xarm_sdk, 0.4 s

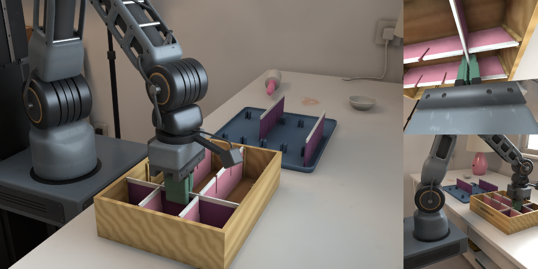R 419 -125 71, 0 0 -100, 0 -100 0, 2. Base. Camera 716 -677 440, -39 84 -39, 91 42 0
arm.set_servo_cartesian([419.1, -125.2, 71.2, 180.0, 0.1, -0.2])
arm.set_gripper_position(19)
base.move(0.0, 0.0, 0.0)

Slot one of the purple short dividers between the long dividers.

arm.set_servo_cartesian([419.1, -125.2, 71.0, 180.0, 0.2, -0.2])
arm.set_gripper_position(182)
